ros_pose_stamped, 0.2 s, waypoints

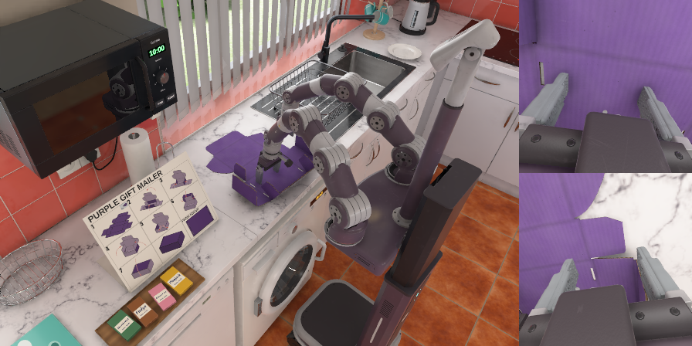R 592 -134 993, 7 4 -100, -2 -100 -4, 80. L 524 47 926, 10 0 -99, -4 -100 0, 94. Base. Camera -305 1007 2137, 49 -54 -69, -72 -69 2
right_pose: {position: {x: 0.5915, y: -0.1345, z: 0.9928}, orientation: {x: -0.999, y: 0.011, z: -0.036, w: 0.018}}
right_gripper: {position: 0.0800}
left_pose: {position: {x: 0.5239, y: 0.0465, z: 0.9260}, orientation: {x: 0.999, y: -0.018, z: 0.050, w: 0.001}}
left_gripper: {position: 0.0938}
base: {forward: 0.0000, left: 0.0000, turn_left: 0.000}

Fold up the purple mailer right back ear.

right_pose: {position: {x: 0.5928, y: -0.1338, z: 0.9302}, orientation: {x: -0.999, y: 0.012, z: 0.002, w: 0.036}}
left_pose: {position: {x: 0.5246, y: 0.0469, z: 0.9165}, orientation: {x: 0.998, y: -0.017, z: 0.057, w: 0.002}}
left_gripper: {position: 0.0936}
base: {forward: 0.0000, left: -0.0002, turn_left: -0.001}
